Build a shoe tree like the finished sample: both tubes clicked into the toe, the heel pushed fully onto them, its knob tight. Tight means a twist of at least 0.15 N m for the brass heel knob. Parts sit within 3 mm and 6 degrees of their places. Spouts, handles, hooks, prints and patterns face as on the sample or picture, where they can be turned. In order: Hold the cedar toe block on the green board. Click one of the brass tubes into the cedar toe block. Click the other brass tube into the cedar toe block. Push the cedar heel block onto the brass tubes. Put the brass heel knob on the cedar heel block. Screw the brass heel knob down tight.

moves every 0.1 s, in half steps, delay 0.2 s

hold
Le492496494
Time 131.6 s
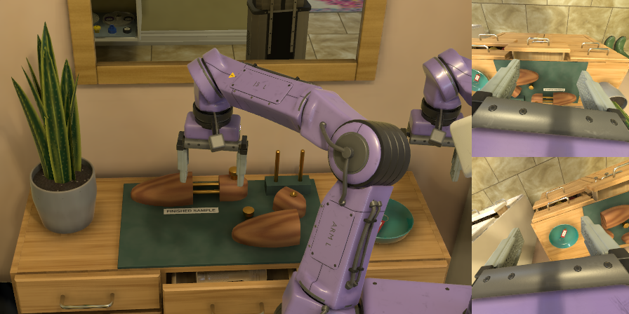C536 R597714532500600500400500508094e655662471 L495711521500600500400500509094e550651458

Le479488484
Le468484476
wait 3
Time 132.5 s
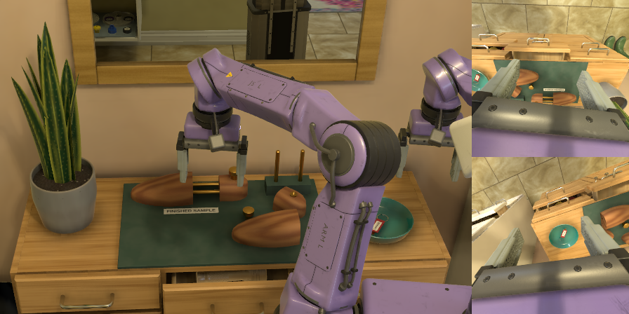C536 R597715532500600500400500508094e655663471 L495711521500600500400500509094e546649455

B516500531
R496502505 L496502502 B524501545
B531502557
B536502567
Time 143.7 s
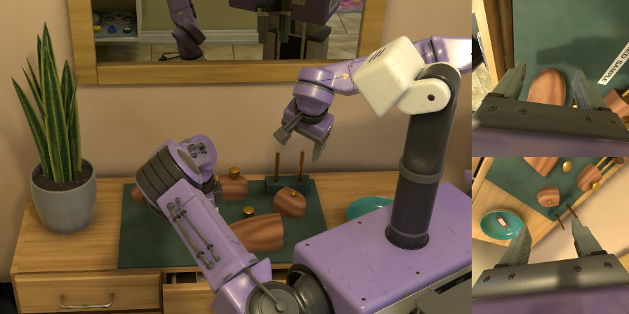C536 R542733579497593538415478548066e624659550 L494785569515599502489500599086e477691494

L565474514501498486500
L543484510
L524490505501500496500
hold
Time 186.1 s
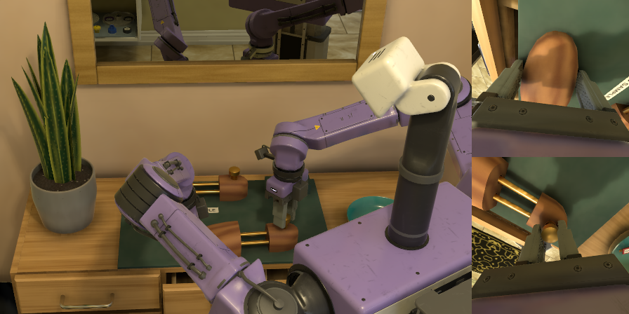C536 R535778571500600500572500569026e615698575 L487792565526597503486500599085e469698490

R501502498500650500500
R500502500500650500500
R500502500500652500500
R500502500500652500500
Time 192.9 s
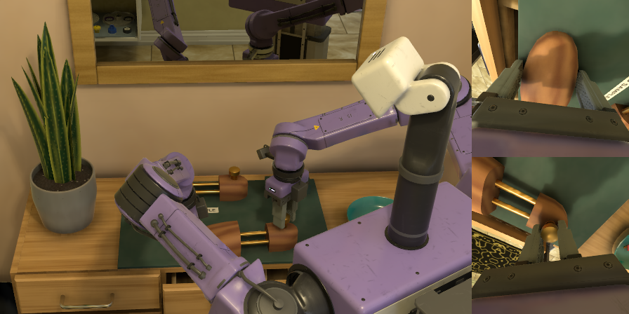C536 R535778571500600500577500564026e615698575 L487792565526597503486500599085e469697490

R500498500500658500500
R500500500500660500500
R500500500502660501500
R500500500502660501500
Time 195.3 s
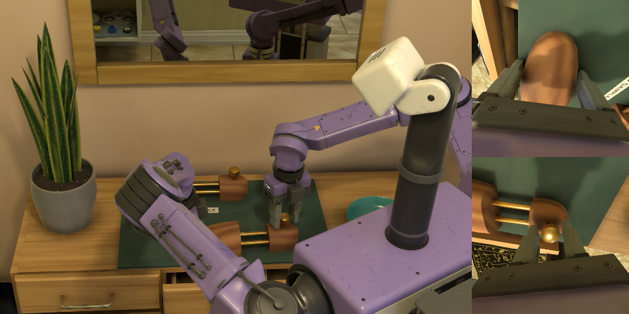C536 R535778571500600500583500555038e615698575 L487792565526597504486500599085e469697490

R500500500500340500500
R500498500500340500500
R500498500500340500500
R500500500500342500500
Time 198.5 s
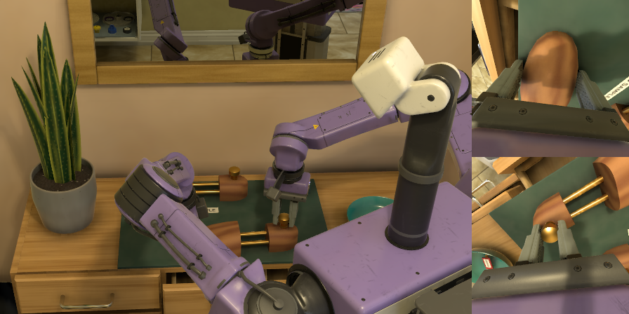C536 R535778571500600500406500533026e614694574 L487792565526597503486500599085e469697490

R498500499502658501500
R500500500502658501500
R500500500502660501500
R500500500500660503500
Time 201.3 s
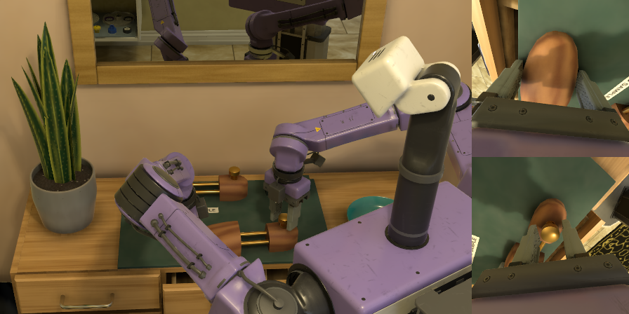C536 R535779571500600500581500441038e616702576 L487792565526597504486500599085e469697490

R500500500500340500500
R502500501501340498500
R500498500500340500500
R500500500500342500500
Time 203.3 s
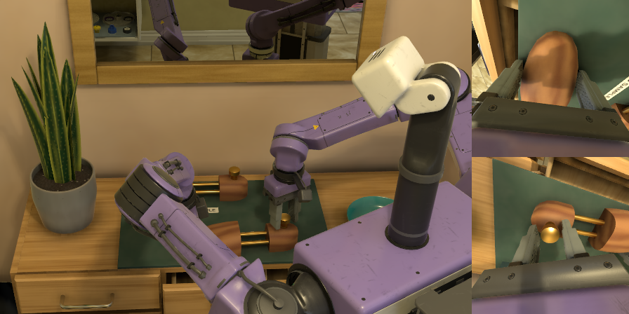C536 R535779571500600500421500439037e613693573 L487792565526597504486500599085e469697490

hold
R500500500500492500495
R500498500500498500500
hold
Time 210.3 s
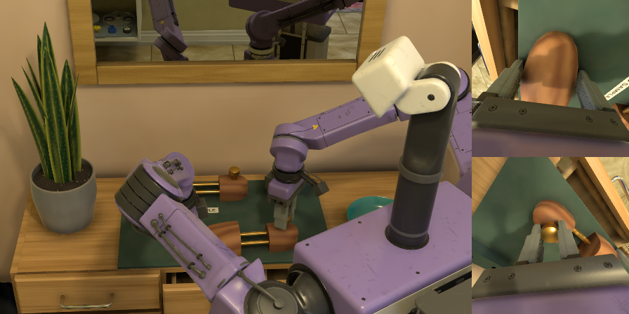C536 R535779571500600500451500413026e613693573 L487792565526597503486500599085e469697490

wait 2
R500500500500550500500
R500500500500598500500
R500500500500642500500
R500500500500654500500
R500500500500658500500
R500500500500658500500
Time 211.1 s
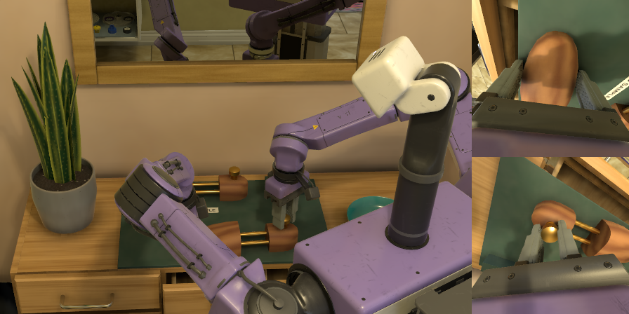C536 R535779571500600500421500439026e613693573 L487792565526597503486500599085e469697490

R500500500500660500500
R498500499500660500500
R498500499502660501500
R498500499502658501500
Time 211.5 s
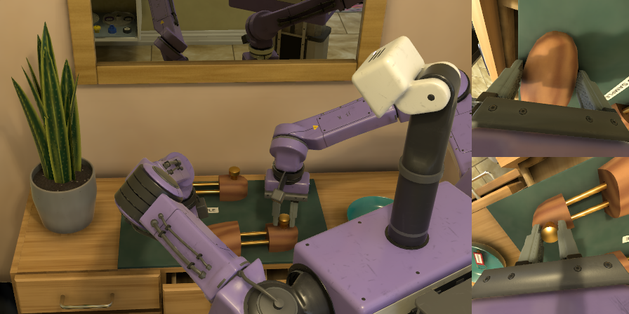C536 R535779571500600500403500522026e613694574 L487792565526597503486500599085e469697490

R500500500502658501500
R500500500500658503500
R500500500500660503500
R500500500502660501500
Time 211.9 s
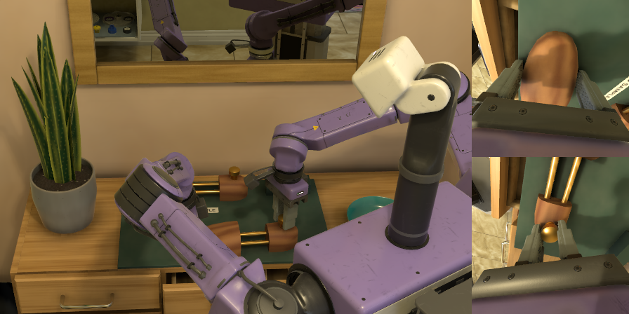C536 R535779571500600500456500590026e614695574 L487792565526597503486500599085e469697490

R498500499500660500500
R498500499500660500500
R500500500500658500500
R500500500502658501500
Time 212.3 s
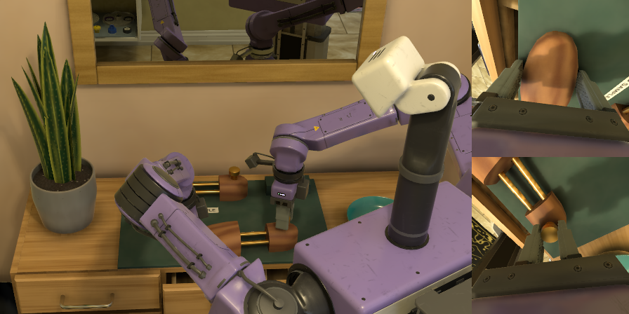C536 R535779571500600500542500591026e614697575 L487792565526597504486500599085e469697490

R500500500502658501500
R500498500502654501500
R500500500500454500500
L500500500
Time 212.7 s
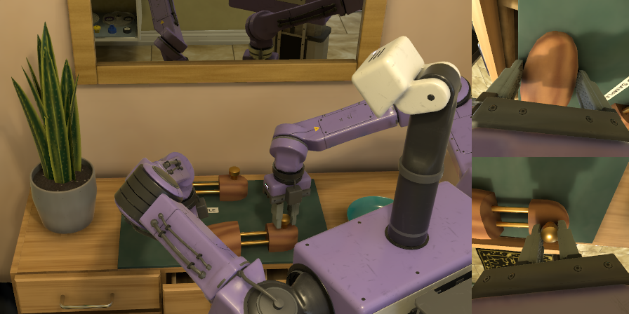C536 R535779571500600500597500526026e615698575 L487792565526597504486500599085e469697490

hold
hold
hold
R501500498498526499500
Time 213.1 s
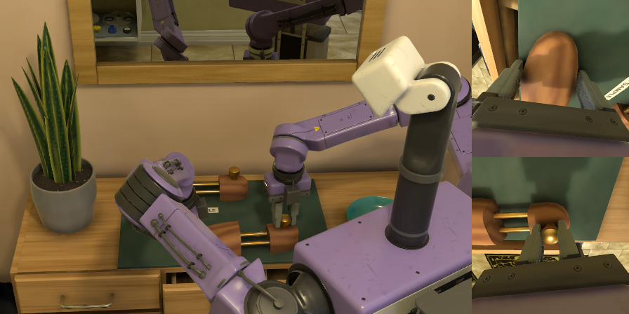C536 R535779571500600501593500536026e615698575 L487792565526597503487500599085e469697490

R501500498498558499500
R501500498498576499500
R501500498500572500500
R501500498500548500500
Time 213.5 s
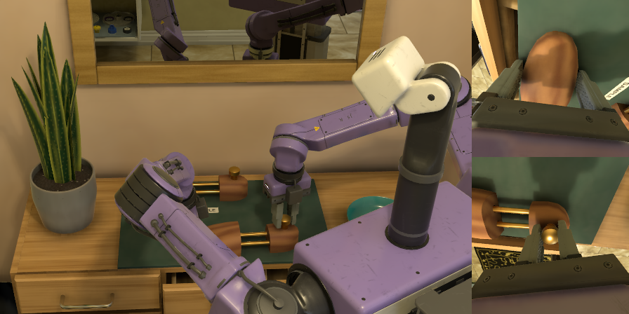C536 R535779571500600500594500533026e615698575 L487792565526597503487500599085e469698490

R500500500500526500500
hold
hold
hold
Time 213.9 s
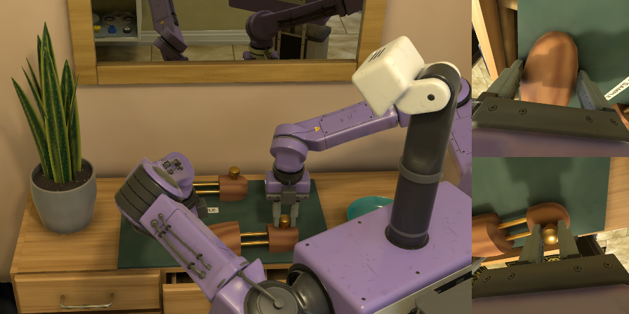C536 R535779571500600500600500502026e615699575 L487792565526597503487500599085e469698490

R498500499500516500504
R498500499500528500500
R498500499500536500500
R500500500500534500500
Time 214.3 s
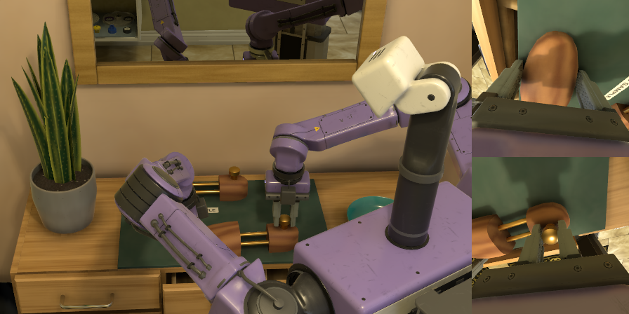C536 R535779571500600500600500498026e615699575 L487792565526597503487500599085e469698490

R500500500500524500500
hold
R498500499499508502500
hold
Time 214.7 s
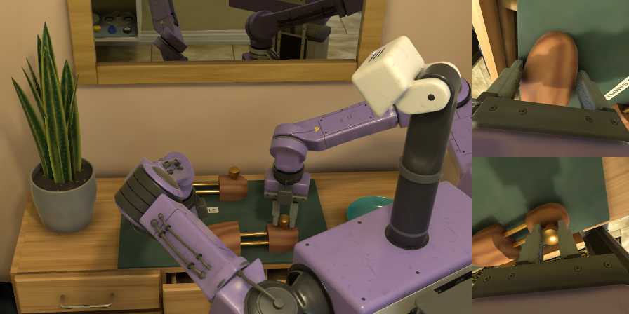C536 R535779571501600500598500482026e615699575 L487792565526597503488500599085e469698490

hold
hold
R498500499500502500516 L502500501500496500510
R498494499 L500496500
R498474499 L496482499
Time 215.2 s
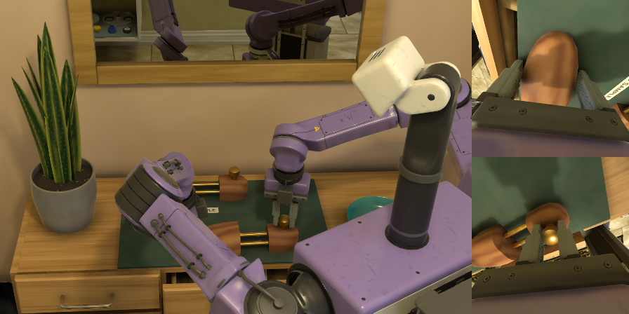C536 R535779571500600500598500480026e615699575 L487792565526597503488500599085e469698490

R501448498500502500510 L490462497
R508414489 L480432493
R518390476500500500528 L471410485
R538386454 L460400467
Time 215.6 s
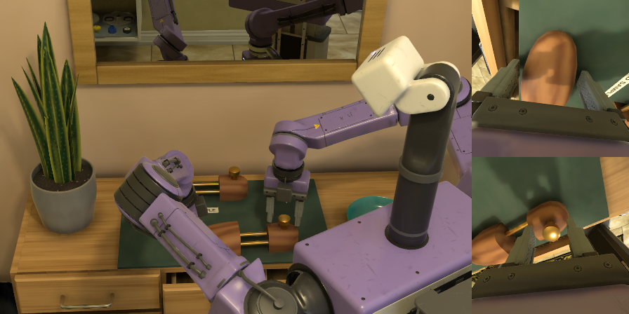C536 R535776571501600500598499480052e615698575 L486790565526597503486500599094e469696489

R553396434500500500514 L453402449
R556420430 L447412432
R548444441 L446424426
R531468463 L453442434
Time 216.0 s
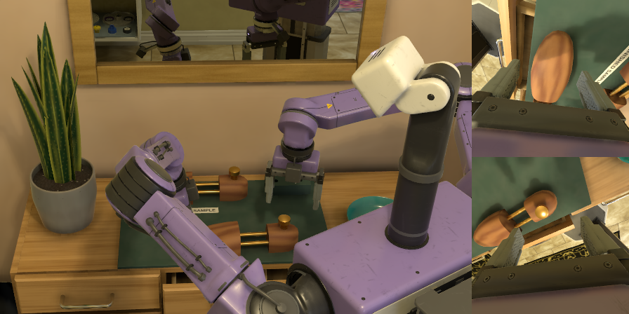C536 R540759565500600500598500480094e622689573 L481776561525597504486500599094e466688482

L464460448
R505496494 L480476470
hold
hold
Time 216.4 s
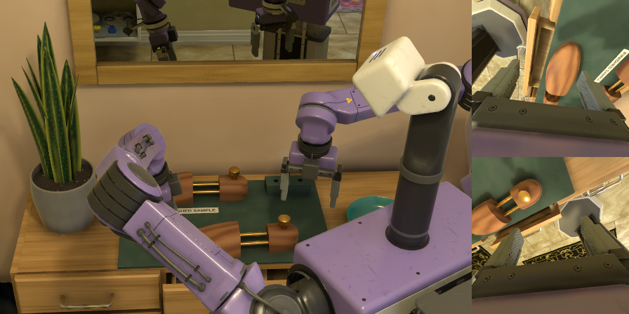C536 R546751558500600501598500480094e628686571 L473765550525597504486499599094e462681469

L500500500
hold
hold
hold
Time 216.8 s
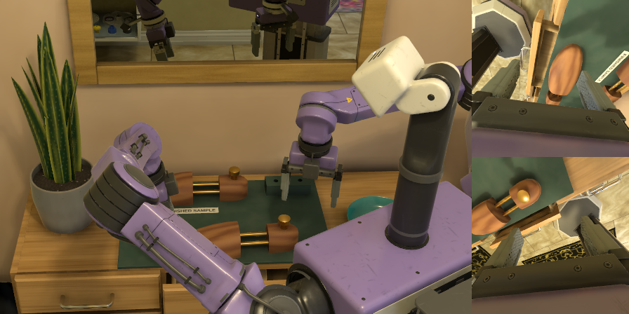C536 R546751557500600500598500479094e628686571 L472763548526597504486500599094e461680467

hold
hold
hold
hold
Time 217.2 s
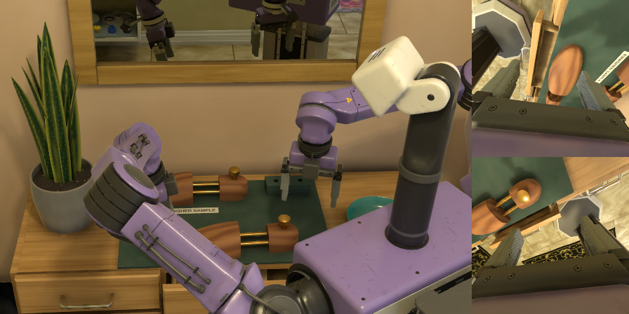C536 R546751557500600500598500480094e628686571 L472763548526597503486500599094e461680468

hold
hold
hold
hold
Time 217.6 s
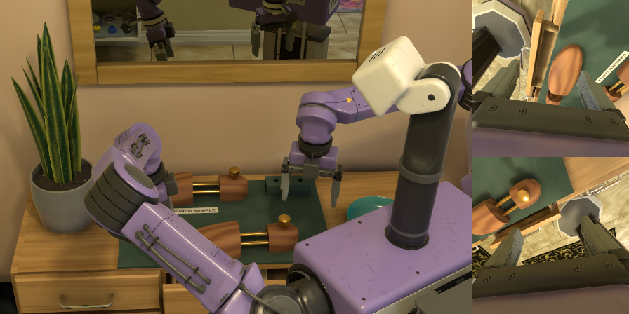C536 R546751557500600500598500480094e628686571 L472763548526597503486500599094e461680468

done
